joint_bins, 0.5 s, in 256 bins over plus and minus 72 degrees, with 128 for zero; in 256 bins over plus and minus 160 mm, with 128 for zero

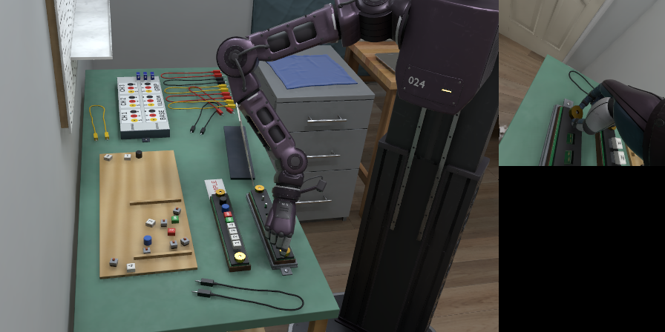R joints 59 55 -131 112 158 43 -73, 325 -186 44, 0 0 -100, 92 40 0, 9, tips 12 25 104, 13 55 105, 6 38 53, -8 35 47, -18 35 43. Torso joints 781. Base. Camera 1223 226 896, -73 -42 -54, -54 84 7

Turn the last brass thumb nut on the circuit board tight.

137 130 129 108 88 57 111 68 129 117 129 128 136 130 128 128 132 128 127 130 128 127 130 128 128 128 128
